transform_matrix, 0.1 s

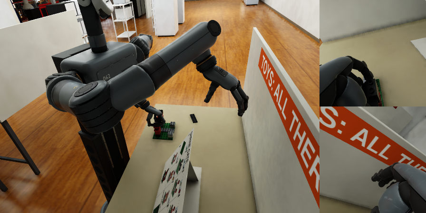R 535 48 1238, 0 0 -100, 100 0 0, 96, tips 17 -13 122, 29 106 123, 6 107 125, -18 107 121. L 104 224 851, 18 -33 -93, -84 -55 4, 13, tips 18 -26 105, 26 -66 107, 6 -45 64, -14 -43 56. Base. Camera 675 -517 1606, -49 68 -55, 84 53 -9
right matrix: 0.000 1.000 0.001 0.535 1.000 0.000 0.001 0.048 0.001 0.001 -1.000 1.238; gripper: 0.096; thumb: 0.017 -0.013 0.122; index: 0.029 0.106 0.123; middle: 0.006 0.107 0.125; ring: -0.018 0.107 0.121
left matrix: 0.518 -0.837 0.177 0.104 -0.769 -0.546 -0.332 0.224 0.375 0.036 -0.927 0.851; gripper: 0.013; thumb: 0.018 -0.026 0.105; index: 0.026 -0.066 0.107; middle: 0.006 -0.045 0.064; ring: -0.014 -0.043 0.056
base: 0.000 0.000 0.000

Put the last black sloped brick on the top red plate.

right matrix: 0.000 1.000 0.000 0.537 1.000 0.000 0.000 0.050 0.000 0.000 -1.000 1.238
left matrix: 0.521 -0.836 0.172 0.103 -0.768 -0.547 -0.333 0.226 0.372 0.042 -0.927 0.844; gripper: 0.000; thumb: 0.020 -0.040 0.102; index: 0.025 -0.050 0.101; ring: -0.013 -0.043 0.056
